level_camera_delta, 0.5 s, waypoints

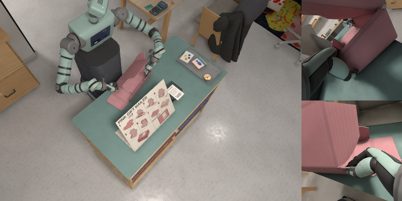R -185 1360 832, 35 50 79, 69 43 -58, 0, tips 10 34 104, 18 41 105, 3 49 105. L 47 1396 965, -12 99 -10, 55 15 82, 22, tips 13 -30 102, 18 -65 105, 3 -65 104. Base. Camera 2239, 5 89 46, 100 -5 0

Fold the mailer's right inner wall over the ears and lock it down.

R500500500500500501501t517536476i498483491m501483490 L500500500500500500483t502481492i499517496m500507499 B500500500
